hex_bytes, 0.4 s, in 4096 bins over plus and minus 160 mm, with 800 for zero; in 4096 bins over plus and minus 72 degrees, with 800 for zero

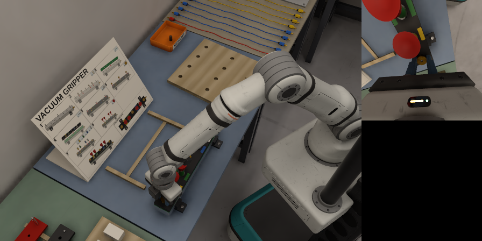R -50 1096 494, 0 100 0, 70 0 -72, 24. Base. Camera 1177, 0 81 59, 100 0 0

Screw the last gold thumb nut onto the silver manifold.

7F77F97F77FF7FE8DCFFE800800800
